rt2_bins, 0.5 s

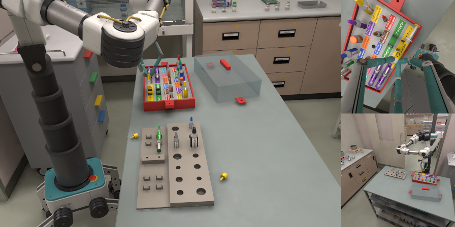R 398 -160 104, -1 0 -100, -96 28 1, 6, tips 0 -17 199, 5 3 199, -5 3 199. Base. Camera 151 -1183 629, 26 78 -57, 94 -34 -4

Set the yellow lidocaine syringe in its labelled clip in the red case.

0 128 128 114 127 129 128 255 128 128 128 129 128 128 128 128 128 128 128 128
